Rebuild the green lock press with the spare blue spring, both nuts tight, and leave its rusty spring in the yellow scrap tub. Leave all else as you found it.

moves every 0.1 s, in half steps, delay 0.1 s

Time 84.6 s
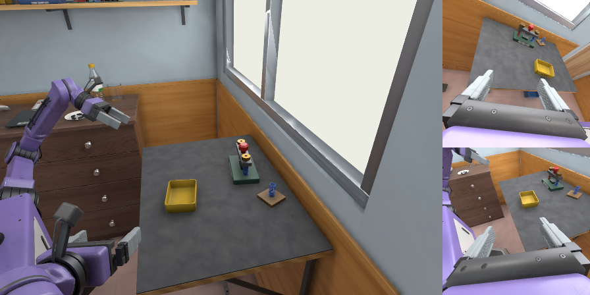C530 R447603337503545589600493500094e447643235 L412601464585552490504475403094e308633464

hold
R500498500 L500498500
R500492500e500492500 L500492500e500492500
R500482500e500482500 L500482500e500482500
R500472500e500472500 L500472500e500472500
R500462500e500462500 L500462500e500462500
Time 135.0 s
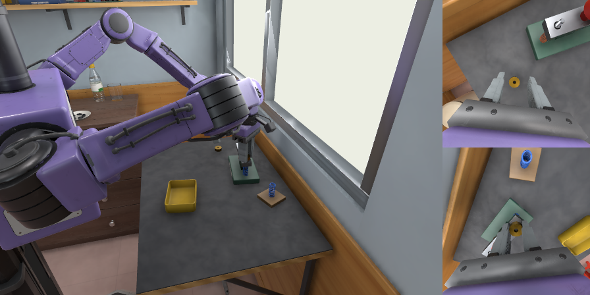C530 R519622435500600500461500408026e499545357 L498629484534593485458500409048e419523472

R500498500500356500500
R500498500500356500500
R500498500500356500500
R500498500500356500500
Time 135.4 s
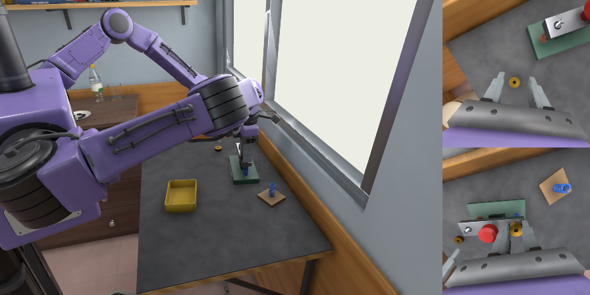C530 R519622435500600500529500404026e499545357 L498630484534593485458500409048e419523472

R500498500500354500500
R500498500500354500500
R500500500500354500500
R500500500500356500500
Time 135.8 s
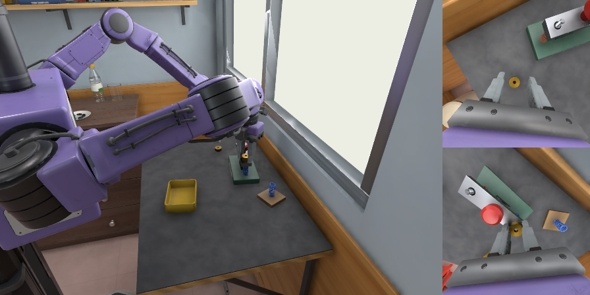C530 R519622435500600500589500455026e499546356 L498630484534593485458500409048e419523472

R500500500500356500500
R500498500500356500500
R500498500500356500500
R500498500500356500500
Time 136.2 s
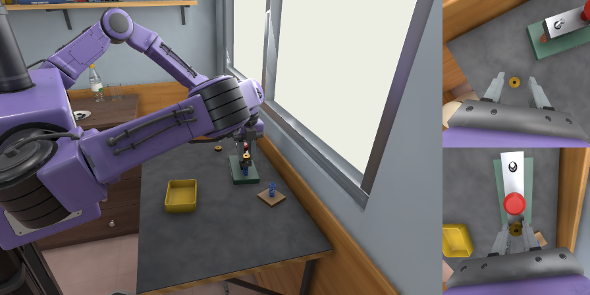C530 R519622435500600500595500532026e499546356 L498630484534593485458500409048e419523472

R500498500500356500500
R500498500500354500500
R500498500500354500500
R500498500500356500500
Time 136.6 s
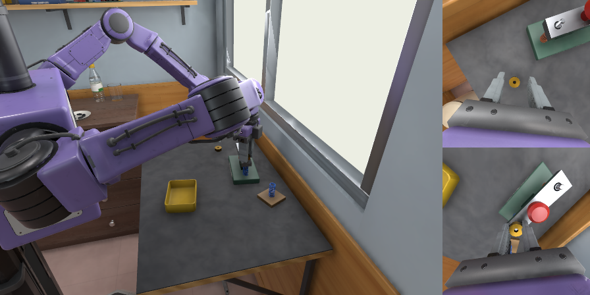C530 R519622435500600500543500590026e500546356 L498630484534593485458500409048e419523472

R500500500500356500500
R500500500500356500500
R500500500500362500500
R500500500500400500500
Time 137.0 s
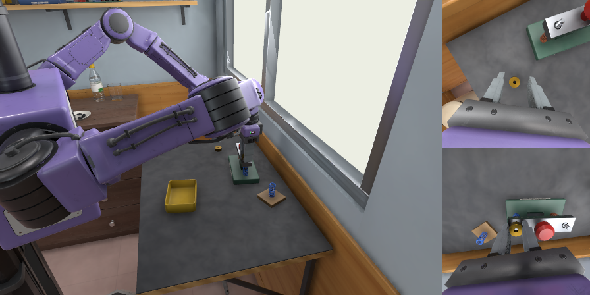C530 R519622435500600500465500594026e500546356 L498630484534593485458500409048e419523472

R500500500500442500500
hold
hold
hold
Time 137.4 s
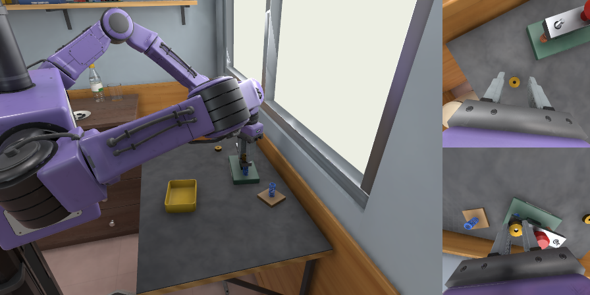C530 R519622435500600500435500576026e500546356 L498630484534593485458500409048e419523472

hold
R501500499500500500510
R501500499500500500509
hold
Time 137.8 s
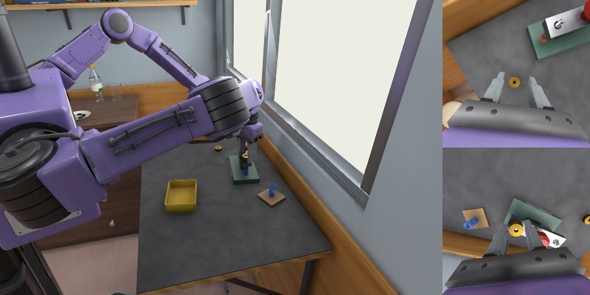C530 R519622435500600500435500576035e500546356 L498630484534593485458500409048e419523472

hold
R500498500500526500500
R500498500500568500500e497494503
R500498500500610500500
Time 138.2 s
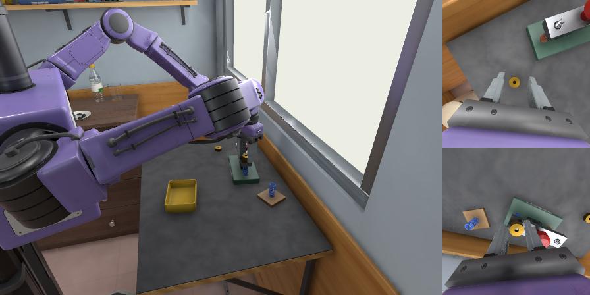C530 R520622435500600500440500580035e500546356 L498630484534593485458500409048e419523472

R500500500500636500500
R497500500500646500500
R499500499500648500500
R499500499500648500500
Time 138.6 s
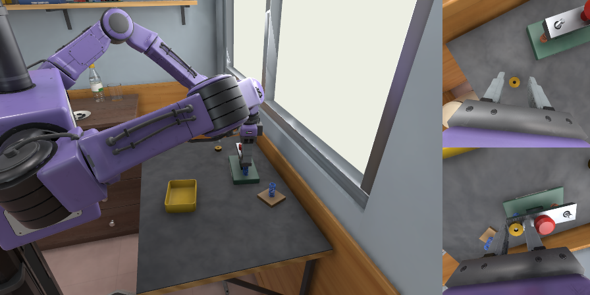C530 R519622435500600500518500598035e499545357 L498630484534593485458500409048e419523472

R500500500500648500500
R500500500500648500500
R500500500500648500500
R500500500500648500500
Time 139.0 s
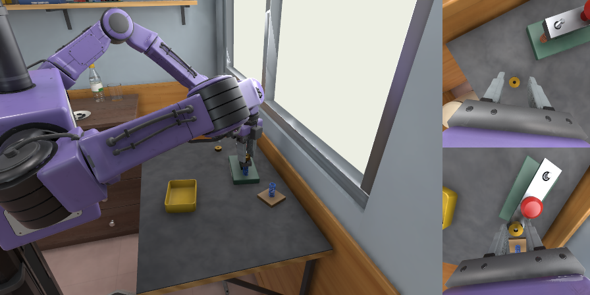C530 R519622435500600500578500562035e499546357 L498630484534593485458500409048e419523472

R500500500500650500500
R500500500500650500500e497494503
R500500500500650500500
R499500501500648500500
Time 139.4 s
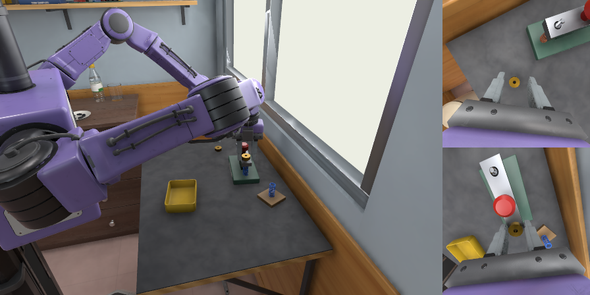C530 R519622435499600500599501485035e499546357 L498630484534593485458500409048e419523472

R499498501499648499500
R497498500500648500500
R499498499500648500500
R499500499500648500500
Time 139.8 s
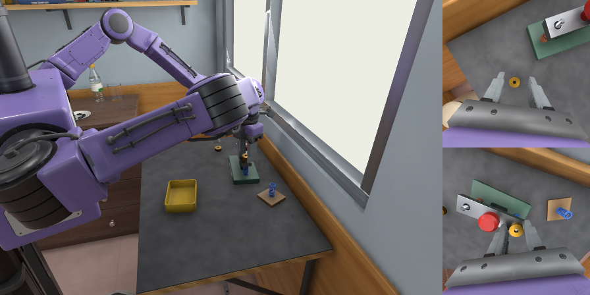C530 R519622435500600500556500417035e499545357 L498630484534593485458500409048e419523472

R500500500500648500500
R500500500500648500500
R500500500500650500500
R500500500500650500500
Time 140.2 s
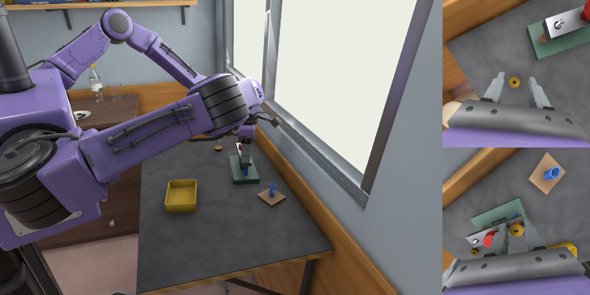C530 R519622435500600500478500402035e499545357 L498630484534593485458500409048e419523472

R501500499500650500500
R500500500500648500500
R500500500500648500500
R500500500500648500500e497494503
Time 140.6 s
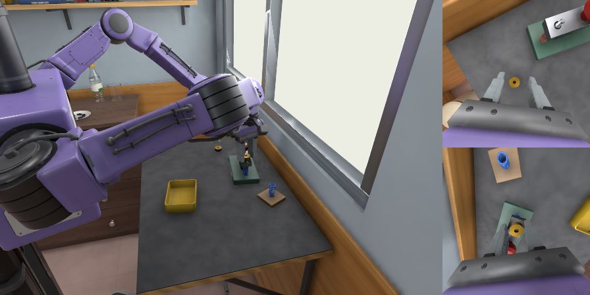C530 R519622435500600500409500459035e499545356 L498630484534593485458500409048e419523472

R500500500500648500500
R500498500500624500500
R499498499500580500500
hold
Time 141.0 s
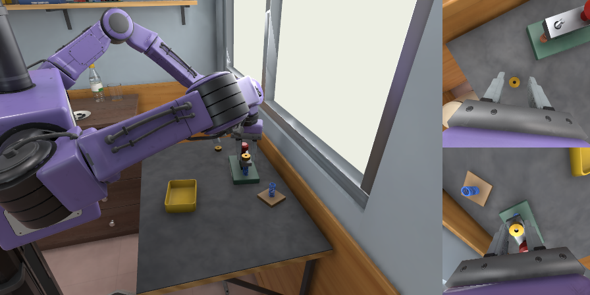C530 R519622435501600500404500528035e499544357 L498630484534593485458500409048e419523472

hold
R500500500500504500480
hold
hold
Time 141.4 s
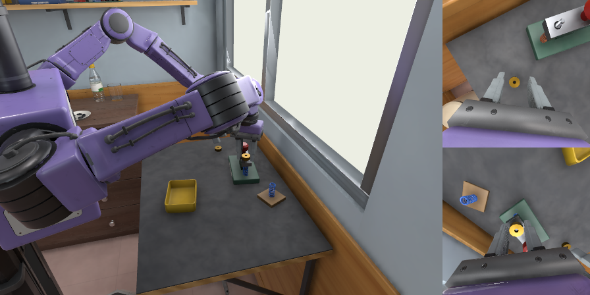C530 R519622435500600500406500534026e499544357 L498630484534593485458500409048e419523472

hold
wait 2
R500500500500454500500
R500500500500408500500
R500500500500370500500
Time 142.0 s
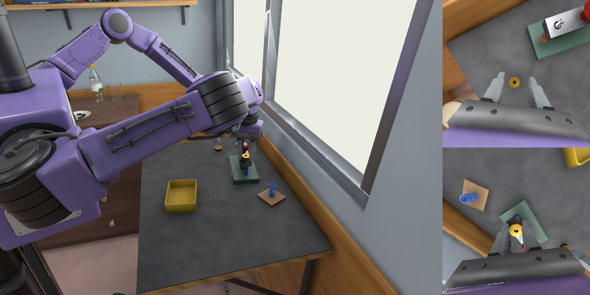C530 R519622435500600500403500524026e499544357 L498630484534593485458500409048e419523472

R500500500500356500500
R500500500500352500500
R500500500500352500500
R500500500500352500500
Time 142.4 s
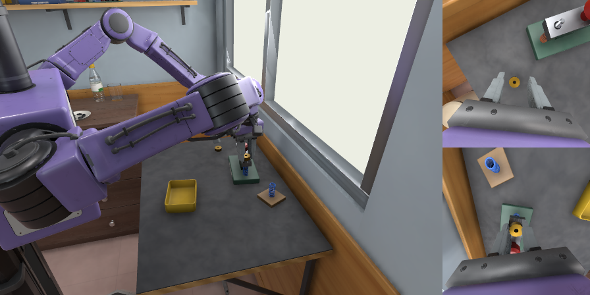C530 R519621435500600500420500440026e499545356 L498630484534593485458500409048e419523472

R500500500500352500500
R500500500500352500500
R500500500500350500500
R500500500500350500500
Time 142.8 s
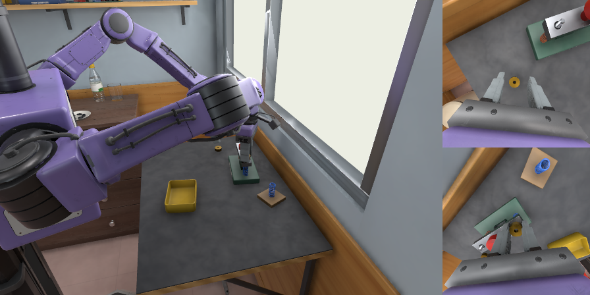C530 R519621435500600500479500402026e499545356 L498630484534593485458500409048e419523472

R500500500500350500500
R500500500500352500500
R500500500500352500500
R500500500500352500500
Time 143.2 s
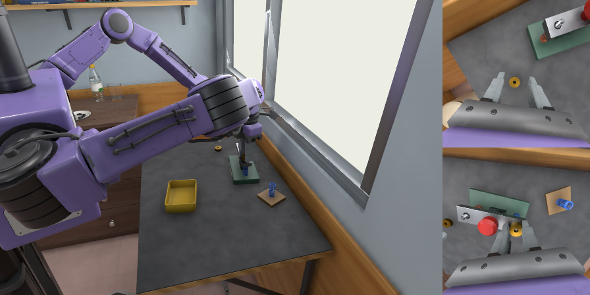C530 R519621435500600500565500424026e499546356 L498630484534593485458500409048e419523472

R500500500500350500500
R500500500500350500500
R500500500500350500500
R500500500500352500500
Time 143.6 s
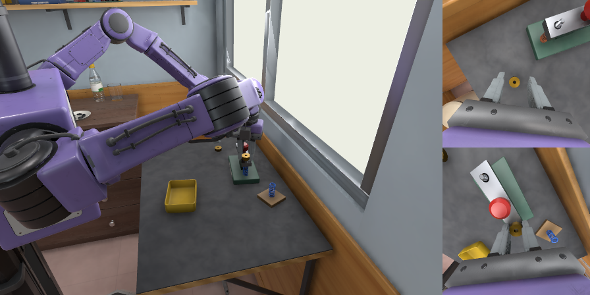C530 R519621435499600500600501497026e499546357 L498630484534593485458500409048e419523472

R500500500501352499500
R500500500501352499500
R501500499500352500500
R501500499500352500500
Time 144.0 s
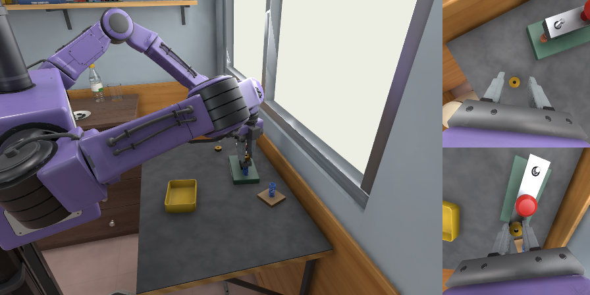C530 R519621435500600500578500563026e499546357 L498630484534593485458500409048e419523472

R501500499500350500500
R501500499500350500500
R501500499500350500500
R500500500500352500500
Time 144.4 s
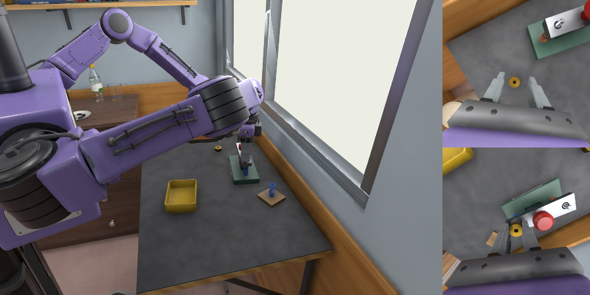C530 R519621435500600500506500600026e499546357 L497630484534593485458500409048e419523472

R500500500500360500500
R500500500500398500500
R500500500500440500500
hold
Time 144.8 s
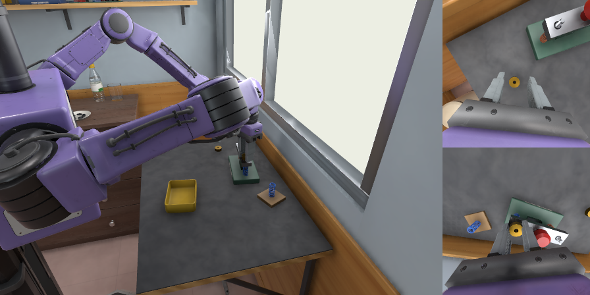C530 R519621435500600500440500580026e499546356 L498630484534593485458500409048e419523472

hold
hold
hold
R500500500500500500510
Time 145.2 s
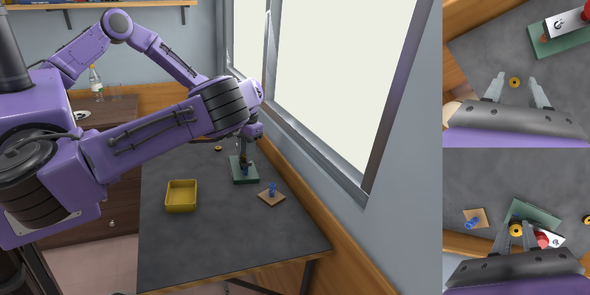C530 R519621435500600500435500576026e499546356 L498630484534593485458500409048e419523472

R500500500500500500509
hold
R500500500
R500500500500526500500e497494503
R500500500500570500500
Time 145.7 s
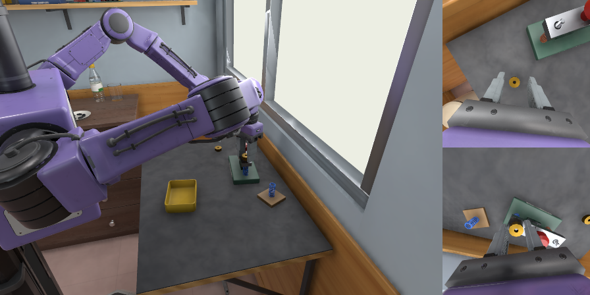C530 R519621435500600500435500576035e499546357 L498630484534593485458500409048e419523472

R500500500500610500500
R500500500500636500500
R500500500500644500500
R500500500500648500500
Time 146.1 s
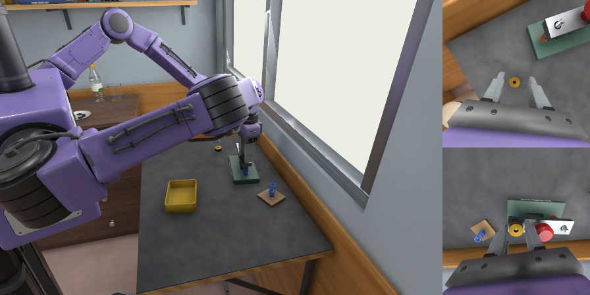C530 R519621435500600500477500597035e499545357 L498630484534593485458500409048e419523472

R500500500501648499500
R499500499501648499500
R499500499500648500500
R500500500500648500500
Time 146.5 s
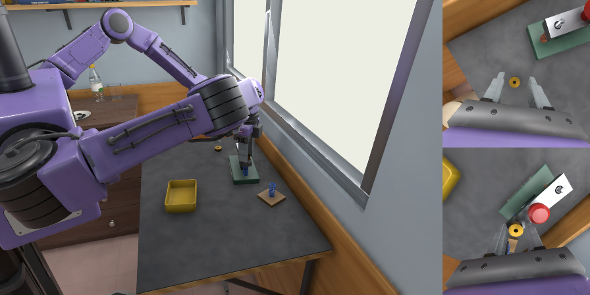C530 R519621435500600500564500577035e499545357 L498630484534593485458500409048e419523472

R500500500500650500500
R500500500500650500500e497494500
R500500500500648500500
R500498500500648500500
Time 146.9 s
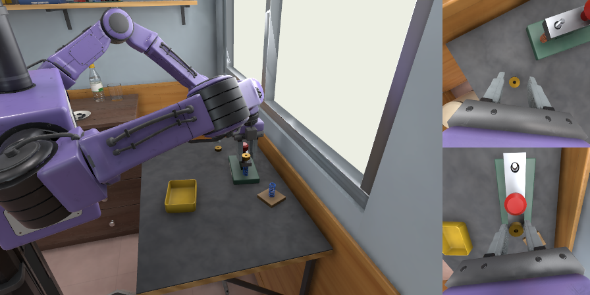C530 R519622435500600500599500516035e499546357 L498630484534593485458500409048e419523472

R500498500500648500500
R500498500500648500500
R500500500500648500500
R500500500499648499500
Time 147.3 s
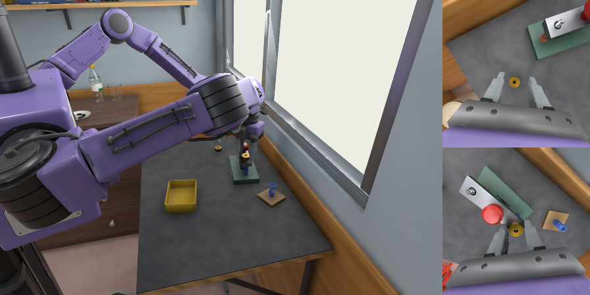C530 R519621435499600500572500431035e499545357 L498630484534593485458500409048e419523472

R500500500499650499500
R500500500499650499500
R500500500500650500500
R499500499500648500500
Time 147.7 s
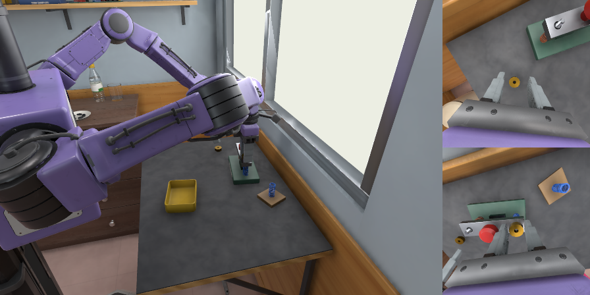C530 R519621435500600500508500400035e499545357 L498630484534593485458500409048e419523472

R499500499500648500500
R500500500500648500500
R500500500500648500500e497494503
R500500500500648500500
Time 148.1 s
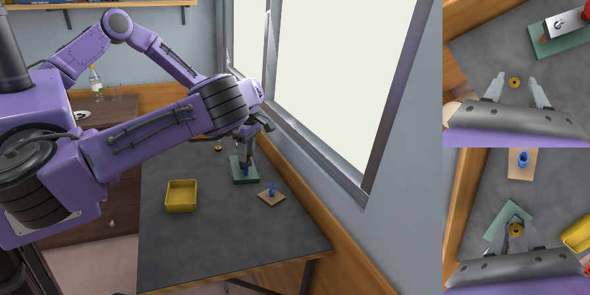C530 R519621435500600500425500433035e499545357 L498630484534593485458500409048e419523472

R500498500500648500500
R500498500500650500500
R500500500500624500500
R500500500500580500500
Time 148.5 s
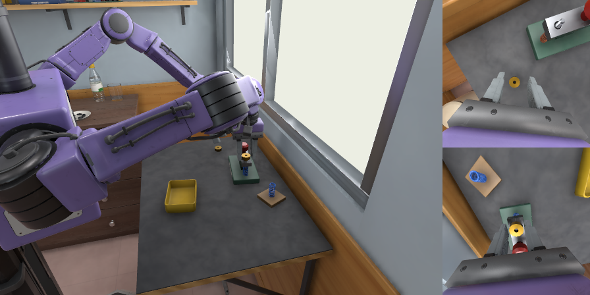C530 R519621435500600500400500499035e499544357 L498630484534593485458500409048e419523472

R499500499500538500500
hold
R499500499500504500480
R500500500
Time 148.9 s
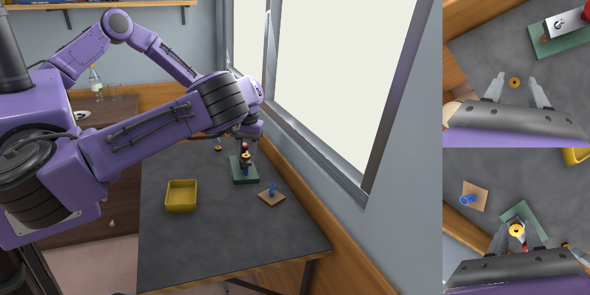C530 R519621435500600500406500534035e499544357 L498630484534593485458500409048e419523472

hold
hold
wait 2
R500500500500454500500
R500500500500408500500
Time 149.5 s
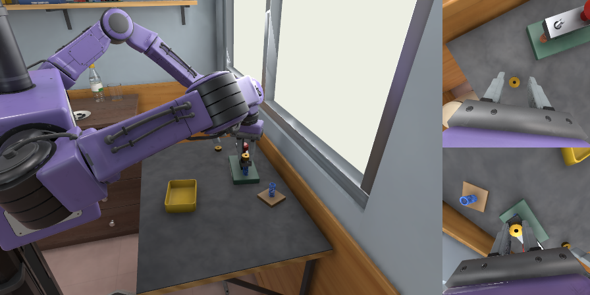C530 R519621435500600500406500534026e499544357 L498630484534593485458500409048e419523472

R500500500500370500500
R500500500500356500500
R500500500500352500500
R500500500500352500500
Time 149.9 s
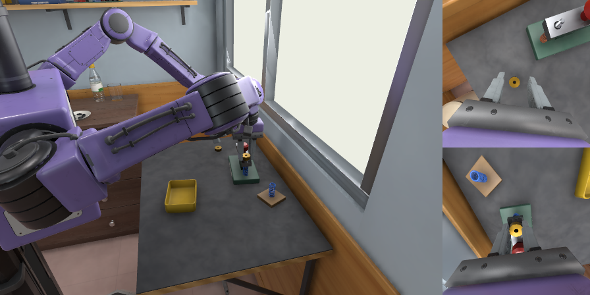C530 R519621435500600500403500477026e499545357 L498630484534593485458500409048e419523472

R500500500500352500500
R500500500500352500500
R500500500500352500500
R500500500500352500500
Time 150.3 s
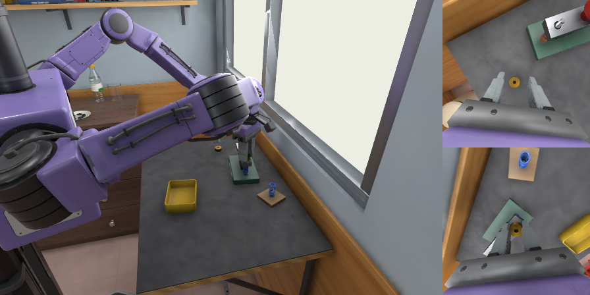C530 R519621435500600500450500413026e499545357 L498630484534593485458500409048e419523472

R500500500500350500500
R500500500500350500500
R500500500500350500500
R500500500500352500500
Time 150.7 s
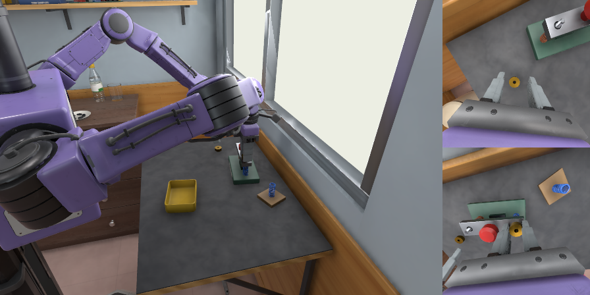C530 R519621435500600500530500405026e499545357 L498630484534593485458500409048e419523472

R500500500500352500500
R500500500500352500500
R500500500500352500500
R500500500500352500500
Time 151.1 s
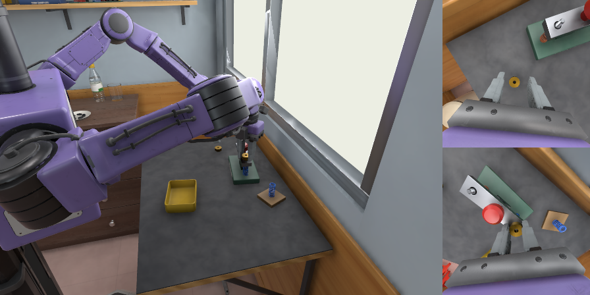C530 R519621435500600500594500466026e499546357 L498630484534593485458500409048e419523472

R500500500500350500500
R500500500500350500500
R500500500500350500500
R501500499500352500500
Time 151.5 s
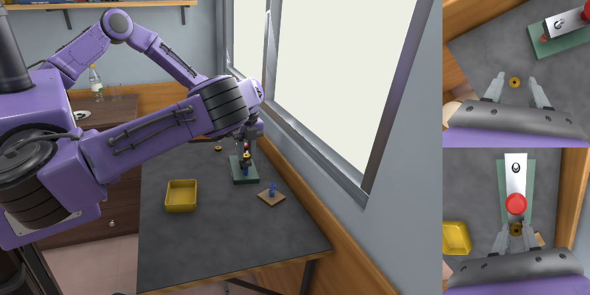C530 R519621435500600500593500537026e499546357 L498630484534593485458500409048e419523472

R501500499500352500500
R501500499500352500500
R501500499500352500500
R501500499500352500500e497492503
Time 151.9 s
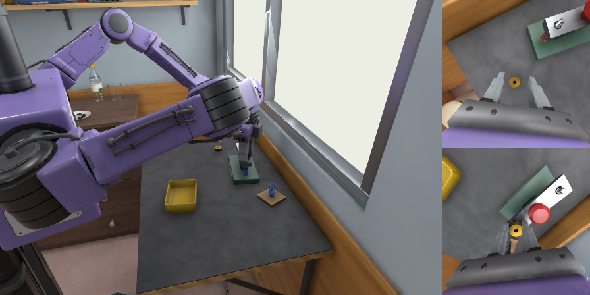C530 R519621435500600500527500596026e499546356 L497630484534593485458500409048e419523472

R500500500500352500500
R500500500500358500500
R500500500500396500500
R500500500500440500500
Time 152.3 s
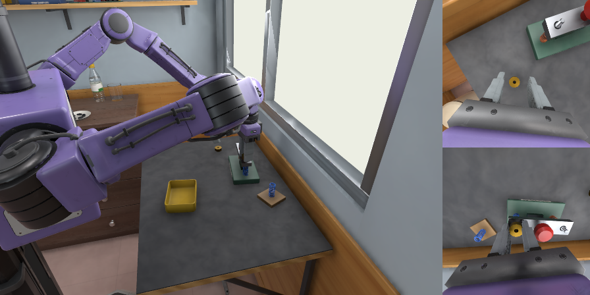C530 R519621435500600500457500590026e499545357 L497629484534593485458500409048e419523472

hold
hold
hold
hold
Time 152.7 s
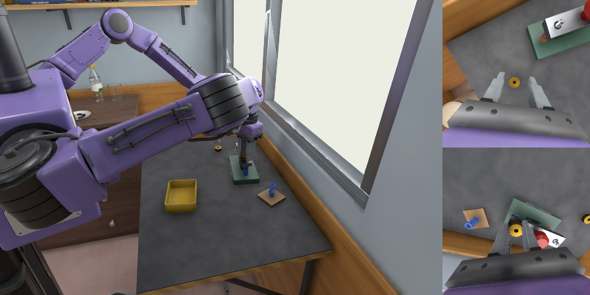C530 R519621435500600500435500576026e499545357 L498630484534593485458500409048e419523472

R500500500500500500510
R500500500500500500509
hold
hold
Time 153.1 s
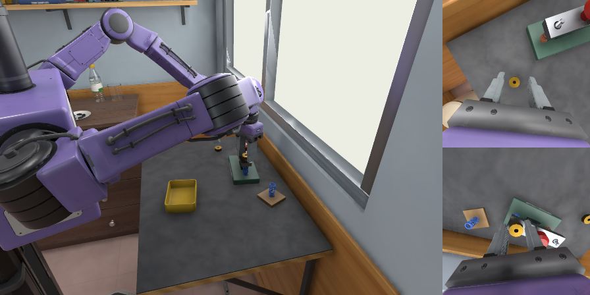C530 R519621435500600500435500576035e499545357 L498630484534593485458500409048e419523472

R500500500500524500500
R500500500500568500500
R500500500500610500500
R500500500500636500500
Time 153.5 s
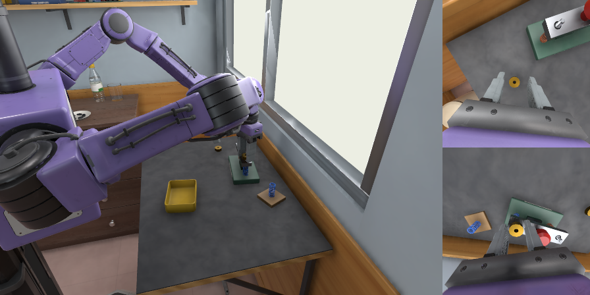C530 R519621435500600500451500587035e499545357 L498630484534593485458500409048e419523472

R500500500500646500500
R500500500500648500500
R500500500500648500500
R500500500500648500500
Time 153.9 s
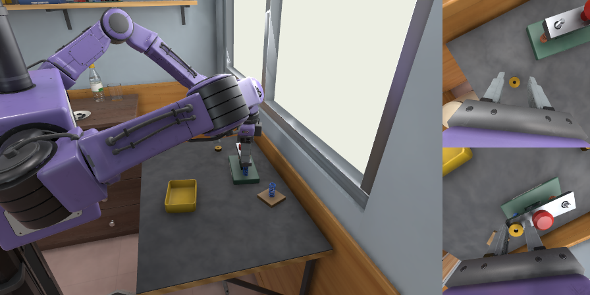C530 R519621435500600500528500596035e499545357 L498630484534593485458500409048e419523472

R499500499500648500500
R499498499500648500500
R499498499500648500500
R500498500500650500500
